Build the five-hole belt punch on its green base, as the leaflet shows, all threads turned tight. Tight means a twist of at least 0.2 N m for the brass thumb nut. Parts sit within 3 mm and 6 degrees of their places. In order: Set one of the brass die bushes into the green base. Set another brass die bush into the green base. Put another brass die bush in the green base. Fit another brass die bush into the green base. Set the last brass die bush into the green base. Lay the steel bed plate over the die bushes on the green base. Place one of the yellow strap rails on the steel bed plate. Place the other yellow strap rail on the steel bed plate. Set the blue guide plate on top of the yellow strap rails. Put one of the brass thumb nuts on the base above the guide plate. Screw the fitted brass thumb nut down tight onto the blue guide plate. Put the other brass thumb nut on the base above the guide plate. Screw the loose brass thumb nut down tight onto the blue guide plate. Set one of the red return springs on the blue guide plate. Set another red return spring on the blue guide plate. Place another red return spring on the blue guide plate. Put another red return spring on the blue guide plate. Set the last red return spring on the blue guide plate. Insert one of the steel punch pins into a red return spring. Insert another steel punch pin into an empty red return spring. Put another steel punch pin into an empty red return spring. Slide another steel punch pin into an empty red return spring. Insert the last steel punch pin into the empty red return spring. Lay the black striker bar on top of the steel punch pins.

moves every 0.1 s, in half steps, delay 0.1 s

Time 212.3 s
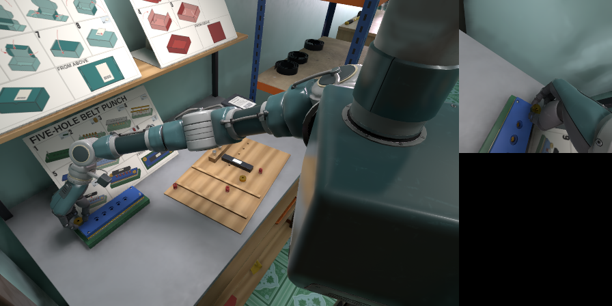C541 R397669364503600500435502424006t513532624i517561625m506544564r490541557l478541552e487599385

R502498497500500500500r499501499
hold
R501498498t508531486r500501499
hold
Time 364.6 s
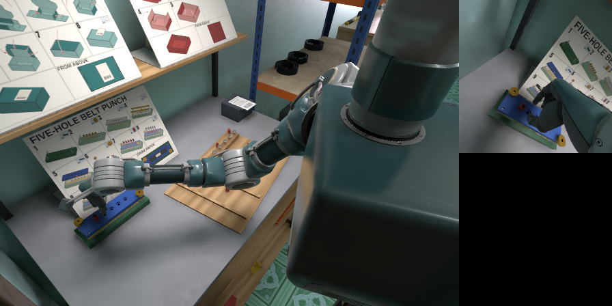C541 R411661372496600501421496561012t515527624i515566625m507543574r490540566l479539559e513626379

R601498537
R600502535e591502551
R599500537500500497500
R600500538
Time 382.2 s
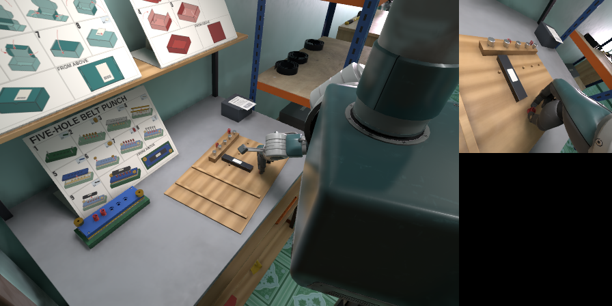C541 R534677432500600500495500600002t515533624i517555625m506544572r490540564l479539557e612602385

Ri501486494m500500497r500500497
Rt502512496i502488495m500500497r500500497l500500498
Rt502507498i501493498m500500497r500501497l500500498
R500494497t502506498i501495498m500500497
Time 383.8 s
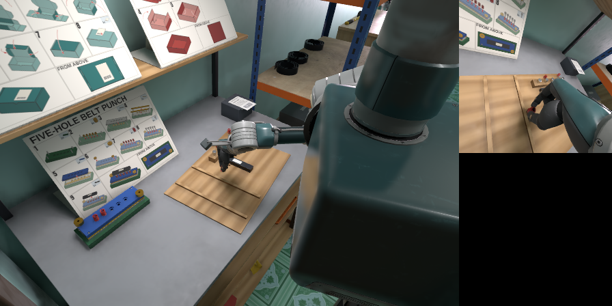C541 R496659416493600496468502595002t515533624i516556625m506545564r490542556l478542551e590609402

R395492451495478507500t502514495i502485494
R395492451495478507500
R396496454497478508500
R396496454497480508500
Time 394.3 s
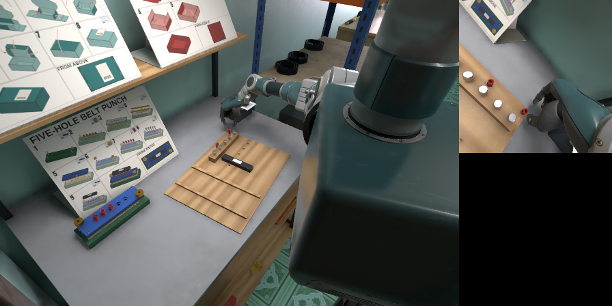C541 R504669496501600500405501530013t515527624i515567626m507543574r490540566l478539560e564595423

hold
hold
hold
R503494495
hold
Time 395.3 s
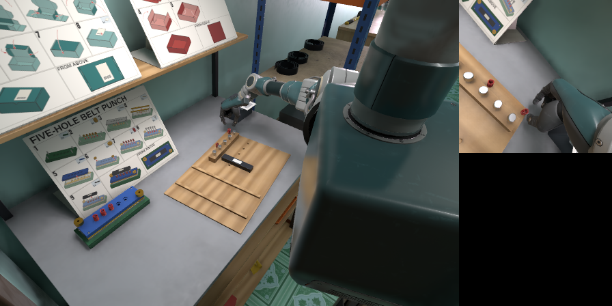C541 R504669496501600500405501530013t515527624i515567626m507543574r490540566l478539560e565595423

R501534491
R501538491
R502528494
hold
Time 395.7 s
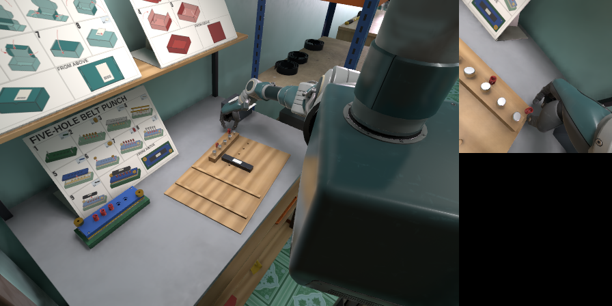C541 R504674496501600500405501530013t515527624i515567626m507543574r490540566l478539560e561598422

R502502494
hold
Rt500503500i500496500
Rt500505500i500494500
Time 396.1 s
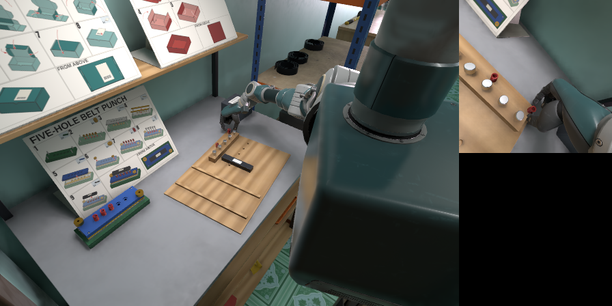C541 R504677496501600500405501530013t515527624i515567626m507543574r490540566l478539560e560599422

Rt500505500i501494500
Rt500504500i501493500
Rt500504500i501494500
Rt500504500i501493500
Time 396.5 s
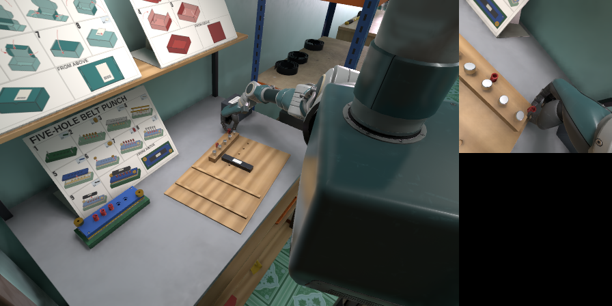C541 R504677496501600500405501530004t515532624i516559626m507543574r490540566l478539560e560599422

Rt500503499i500495498
Rt500509497i501490496m500500498r500500498l501500498
Rt501515494i502485493m500500497r500500497
Rt502516494m500500497r500500497l501500497
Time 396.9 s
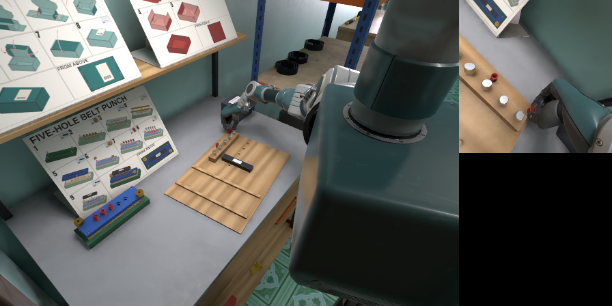C541 R504677496501600500405501530002t515533624i516556626m507543573r490540565l479539559e560599422

Rt502517495i503485494m500500497r500500497
Rm500500497r500500497l501500498
Rm500500497r500500497l500500498
Rt501516495i502484494m500500497r500500497l500500498
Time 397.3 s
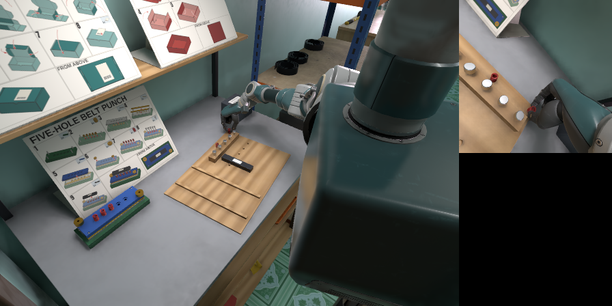C541 R504677496501600500405501530001t515534624i517557625m507543569r490540561l479540556e560599422

hold
R503490495m500500497r500501497l500501498
R502464497
R499436494t502515495m500500497l500501498
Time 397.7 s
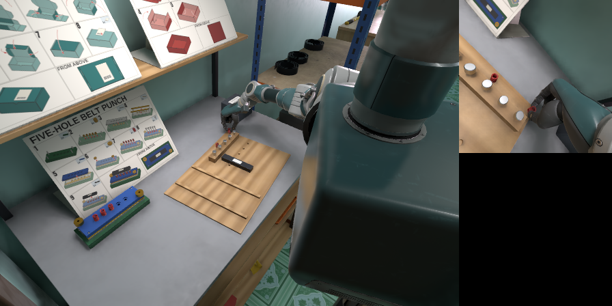C541 R504675496501600500405501530001t515534624i516557626m507544566r490540558l479540553e560599422

R481426475499502502500e550456513
R458434451498504503500m500501498r499501499l500501499
R436456431496506502500
R424476423495508504500
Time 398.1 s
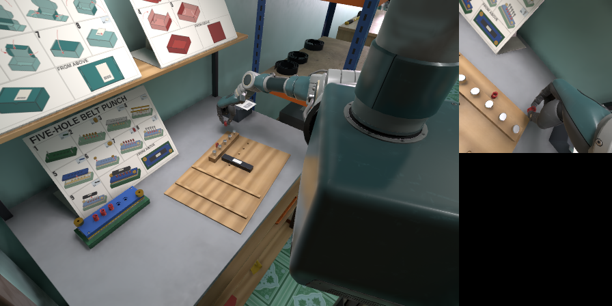C541 R498662489500600499405500532001t515534624i516557626m507544563r490541557l478541552e571590424

R418488421495508504500r500502499
R420490420495508504500
R420488420494508505500
R420490419494508505500
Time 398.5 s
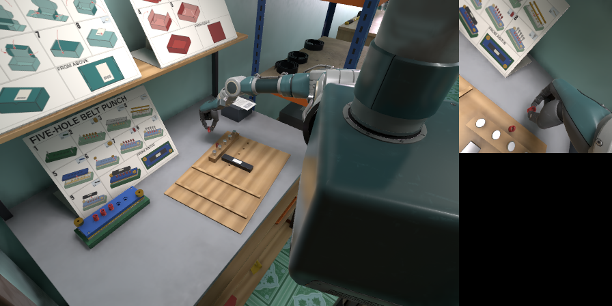C541 R481660473498600495407500537001t515534624i516557626m507545563r490543556l478542551e571586425

R420490420495508504500
R422490419493510503500
R425492416493510503500
R427492412494508505500
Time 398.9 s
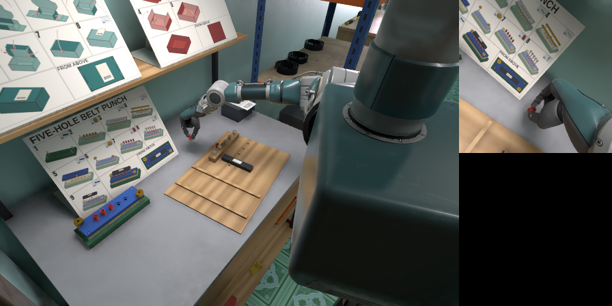C541 R464659456495600491410499543001t515534624i516557626m507545563r490543556l478542551e566591425

R431494410494508505500
R435494408495508504500
R436496407495508504500
R439496406495508504500
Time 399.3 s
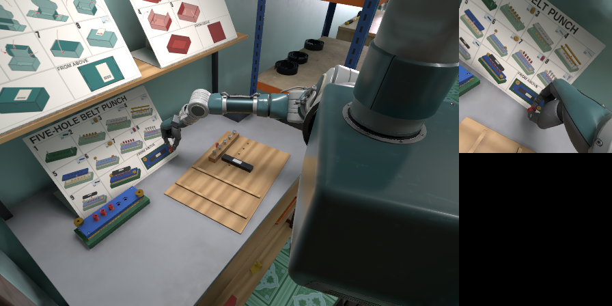C541 R449657437492599488412498548001t515534624i516557626m507545563r490543556l478542551e558601420

R442498401495508504500
R445498401495508504500
R445500401496508502500
R445498401496508502500
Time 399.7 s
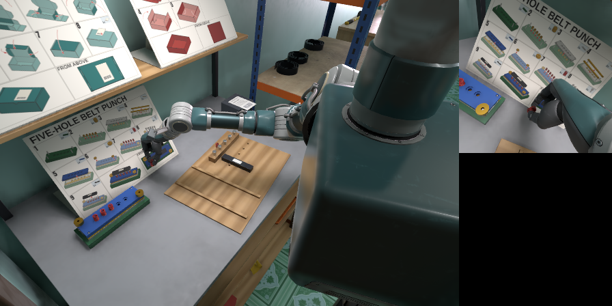C541 R437657417488598485415498553001t515534624i516557626m507545563r490543556l478542551e548612413

R445498401495508504500
R447500402495508504500
R447504402495508504500
R449510408495506504500e446524448
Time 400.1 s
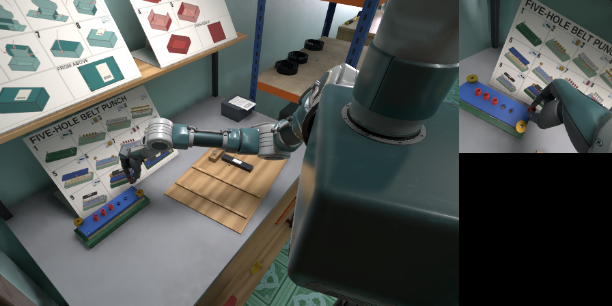C541 R425658396485597482419498559001t515534624i516557626m507545563r490543556l478542551e536620402

R465528434498504503500e464518460
R482542466
R498534486
hold
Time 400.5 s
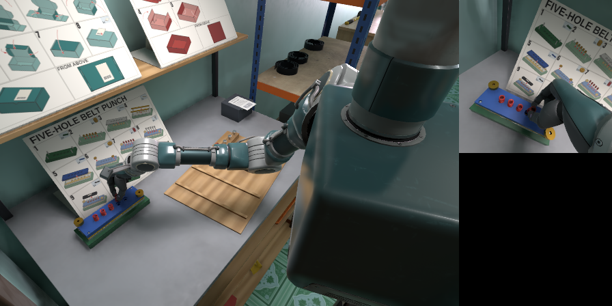C541 R418664385483597481420498561001t515534624i516557626m507545563r490543556l478542551e528625393

R501500498500502500500
hold
R500498497500500500500
R501498498
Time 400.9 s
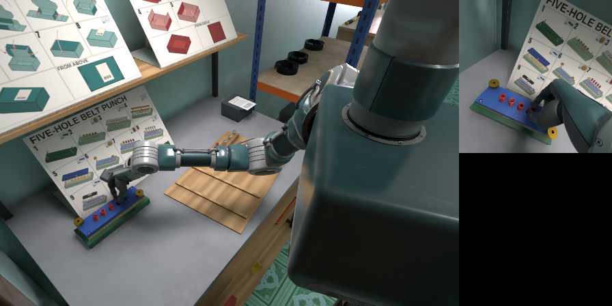C541 R418665385483597481421498561001t515534624i516557626m507545563r490543556l478542551e528626392

R503500500497500500500
R503502500496500502500
R501504498
R502504497499500502500
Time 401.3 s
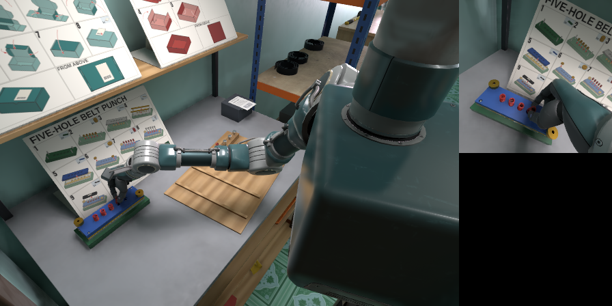C541 R418665385483596479421499561001t515534624i516557626m507545563r490543556l478542551e528626392

R502504497
R501504498500500500500
R501502498504500498500
R501502498506500495500
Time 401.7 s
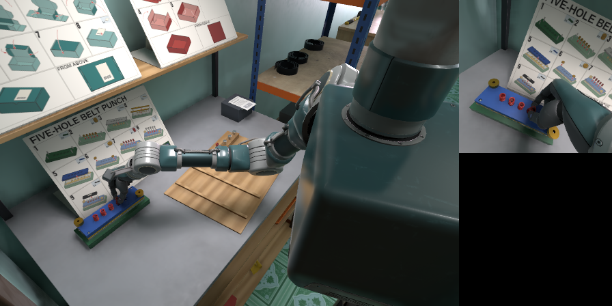C541 R418666385482596479421499561001t515534624i516557626m507545563r490543556l478542551e529626392

R499500494515500489500
R497500491521500483500
R495500487525500481500
R494498488523500482500
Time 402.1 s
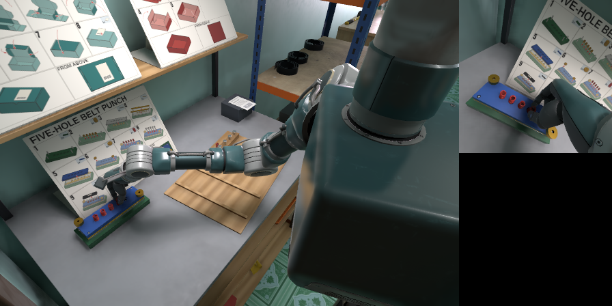C541 R418667384491599490421499561001t515534624i516557626m507545563r490543556l478542551e524625390

R496498492515500489500
hold
hold
hold
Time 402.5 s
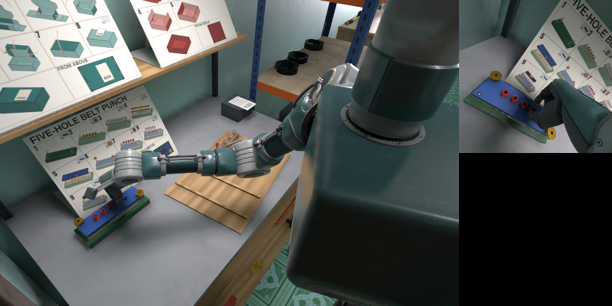C541 R417667384498600500421499561001t515534624i516557626m507545563r490543556l478542551e519624388

hold
hold
R501500498
hold
R501500498
R501500498
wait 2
Rt501508498i501492498
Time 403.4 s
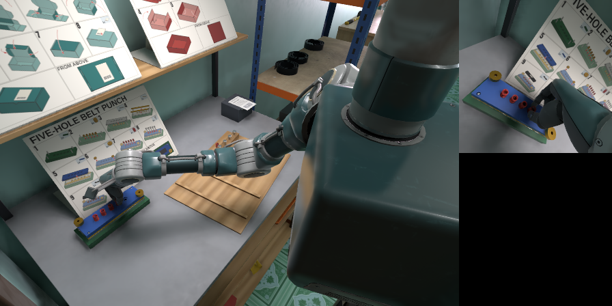C541 R417667384498600499421499561001t515534624i516557626m507545563r490543556l478542551e519624388

Rt500501500i500499500
Rt500499500i500501500
Rt500498500
Ri500502499
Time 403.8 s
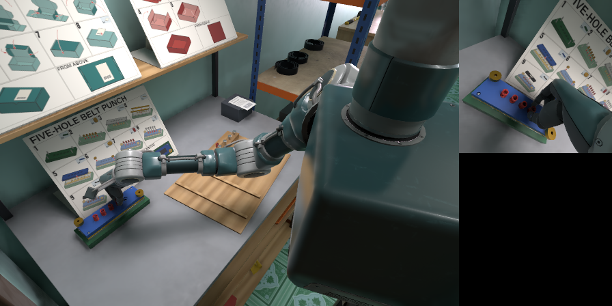C541 R417667384498600499421499561004t515533625i516559626m507545563r490543556l478542551e519624388

Rt500498500i500502500
Rt500496500i499506500m500500503r500498504l500499501
Rt500498500i499504500m500499504r500499503l501497503
Rm499499508r500498507l501498505
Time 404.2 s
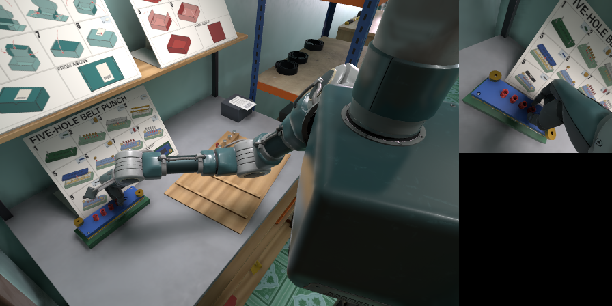C541 R417667384498600499421499561009t515529625i515562626m507544565r490542558l478541552e519624388

Rt500501500r500499505
Rm500501504r500500504l500500502
Rm500500502r500500502l500500502
Rm500500502r500500502
Rm500500502l500500502
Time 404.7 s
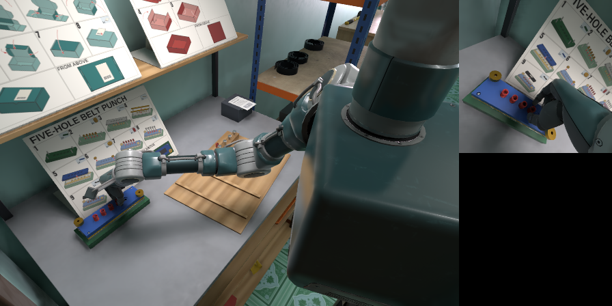C541 R417667384498600499421499561009t515530625i515564626m506544571r490541564l478539557e519624388

Rm500500502
R507486505500502500500t500497500i500503500r500499501l501500501
R517462514500508500500l501500501
R535456534500516500500
R556474559500526500500
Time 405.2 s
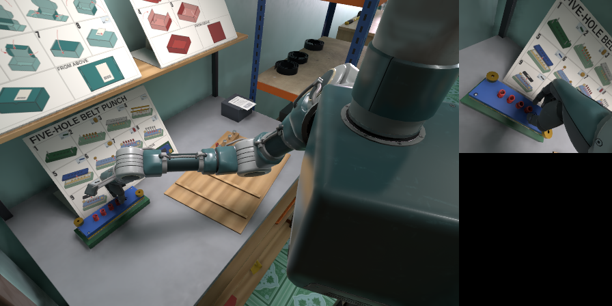C541 R418664385498600499422499563012t515528625i515566626m506543574r490540566l479539559e520624389

R571494576498534499500e549498532
R575500581500538497500e551496531
R575498581501538498500
R573500580501536498500
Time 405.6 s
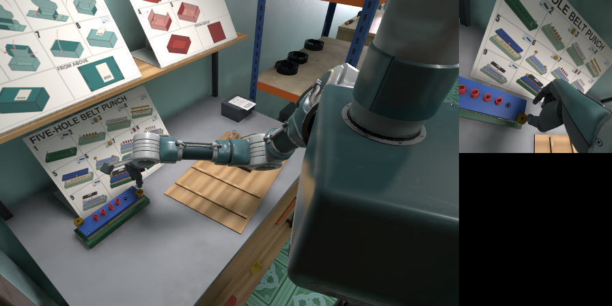C541 R432661400498600499438500579013t515527625i515567626m506543574r490540566l479539559e530624395

R575500581501536498500
R575500581501536498500
R573502580501538498500e544490521
R573504580500538497500e541488521
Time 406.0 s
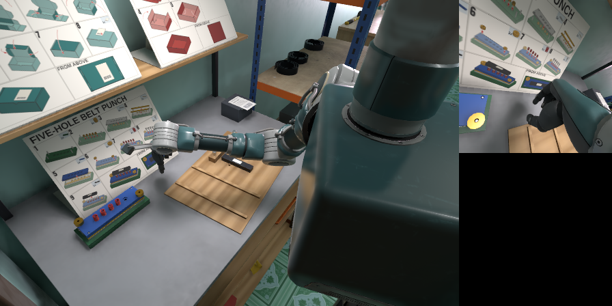C541 R445661416498600500458499591013t515527625i515567626m506543574r490540566l479539559e540623400

R575504581498536499500e541488519
R575506581500536500500e539490515
R576506580501536498500e534490514
R574508579501536498500e528490512
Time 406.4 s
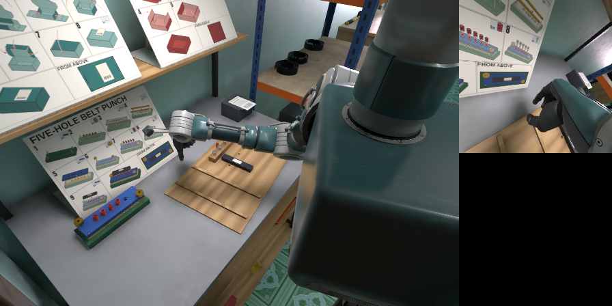C541 R461661434499600499484500599013t515527625i515567626m506543574r490540566l479539559e549621403

R573508580501538498500e524488512
R573508580501538498500
R575508581501536498500
R574508579501536498500
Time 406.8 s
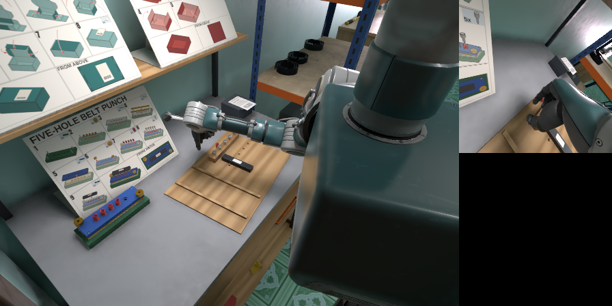C541 R478664454500600500515500599013t515527625i515567626m506543574r490540566l479539559e555619406

R564514566501532498500
R546524546500522500500
R524524524500512500500
R511512508
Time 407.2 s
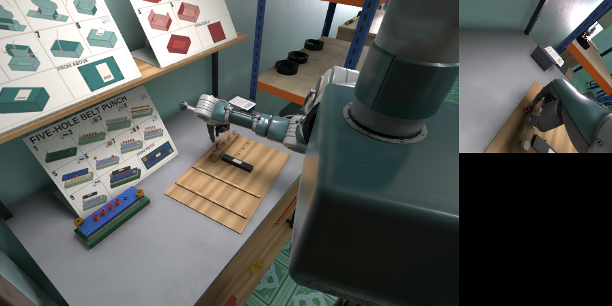C541 R491667468500600500536500593013t515527625i515567626m506543574r490540566l479539559e557617407

R503502500
hold
hold
R500516497
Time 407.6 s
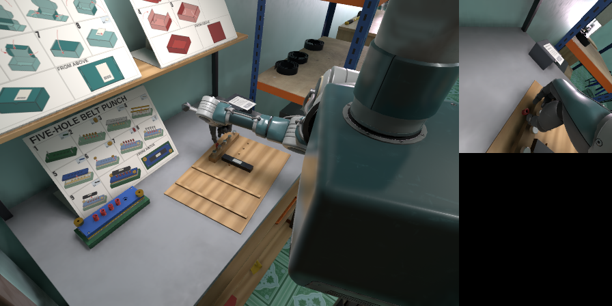C541 R492669470500600500538500593013t515527625i515567626m506543574r490540566l479539559e556618407

R500534497
R500538497
R500528497
R501514496
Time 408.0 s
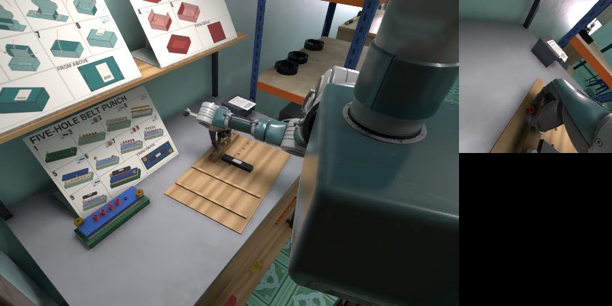C541 R492675470500600500538500593013t515527625i515567626m506543574r490540566l479539559e555619405

R502502497e499496504
Re500494507
Rt500504500i500496500
Rt500507500i500494500
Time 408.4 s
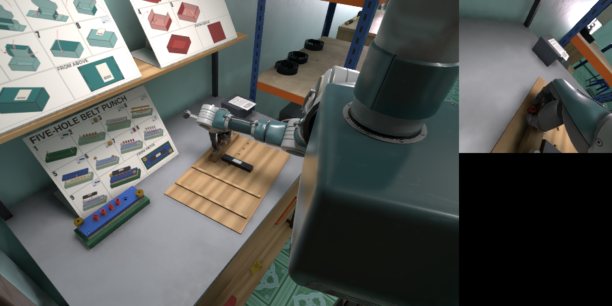C541 R492677470500600500538500593013t515527625i515567626m506543574r490540566l479539559e555619405

Ri500494500
Rt500506500i501493500
Rt500505500i501494500
Rt500501500i501496500
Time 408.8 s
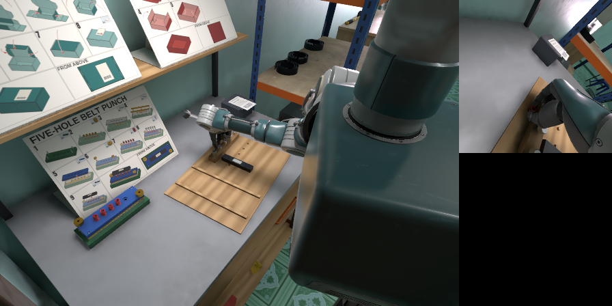C541 R492677470500600500538500593003t515534625i516559626m506543574r490540566l479539559e555619405

Rt501507497i501493497m500500499r500500499l500500499
Rt501513495i502487495m500500497r500500497l500500498
Rt502517494i503484494l501500497
Rm500500497r500500497
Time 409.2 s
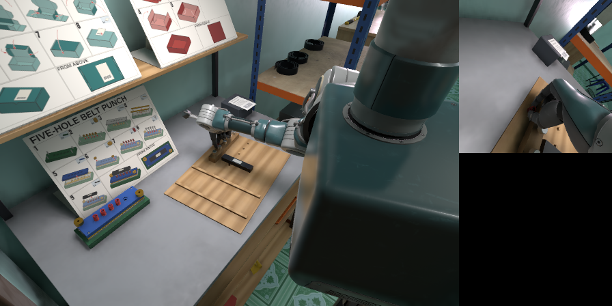C541 R492677470500600500538500593001t515535624i516558626m506544573r490540565l479539558e555619405

Ri502484494m500500497r500500497l501501497
Rm500500497r500500497
Rm500500497r500500497l500500498
R501494498m500500497r500500497l500500498
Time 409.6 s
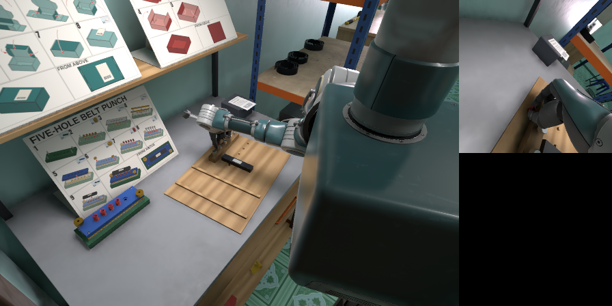C541 R492677470500600500538500593001t515535624i516557626m506544569r490540561l479540555e555619405

R501468498
R499442494m500500497r500501498l500501498
R484428477502492501500
R468432458500482503500
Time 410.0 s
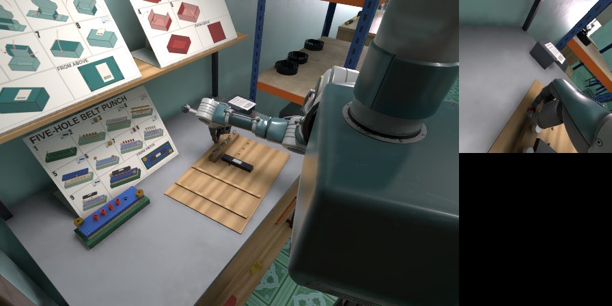C541 R491671469500600500538500593001t515535624i516557626m507544566r490540558l479540553e556618407

R449452440498472506500m500501498r499501499l500501499
R438476428497466508500e502504497
R434488420497464508500e497506493
R434490420500464507500r500501499e493508493
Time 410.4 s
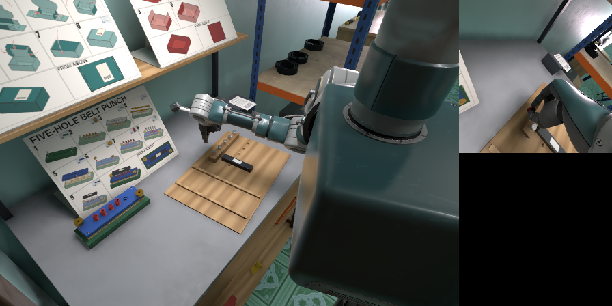C541 R481661458497600499520502598001t515535624i516557626m507545563r490541557l478541551e557618407

R433490421499464509500
R433490421499462509500
R433490421497462508500
R436492421497464508500
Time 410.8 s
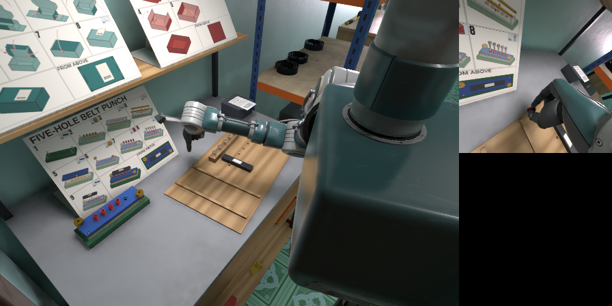C541 R465659439491600496490503599001t515535624i516557626m507545563r490542556l478542551e555620405

R434492423499464509500
R433494421499464509500e476506493
R434494423499464509500e472504495
R434496423499464509500e470506491
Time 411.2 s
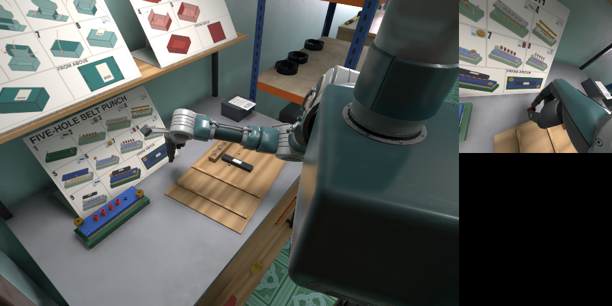C541 R451658423488599492464503593001t515535624i516557626m507545563r490542556l478542551e550622402

R434498420499464509500e468508487
R433498421497464508500
R434500423497464508500
R434500423499464509500
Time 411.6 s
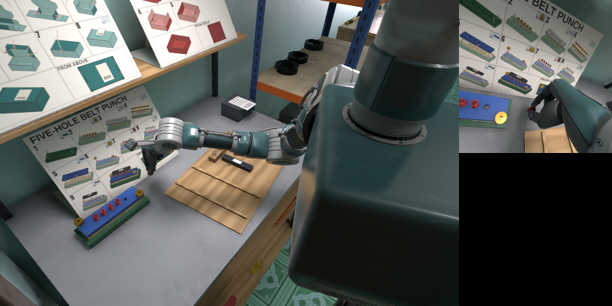C541 R437658407485598487441502581001t515535624i516557626m507545563r490542556l478542551e542623400

R434504423499464509500
R438510428499466509500
R459528450498478506500
R481540475499488504500
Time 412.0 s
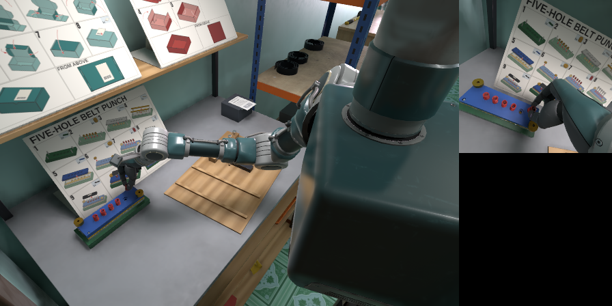C541 R423660391483597482423499563001t515535624i516557626m507545563r490542556l478542551e533624396

R497530491
hold
R501500498
R501500498
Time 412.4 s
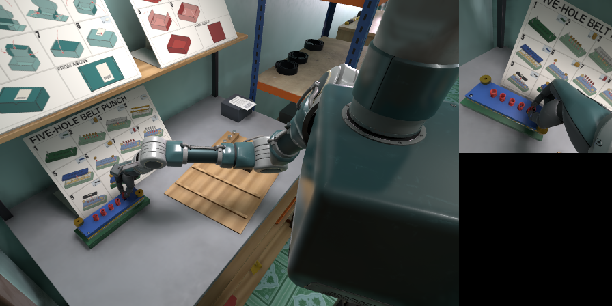C541 R422665389483597481421498561001t515535624i516557626m507545563r490542556l478542551e532626394

hold
R501500498
R501502498
R501504498t503516495r500501499
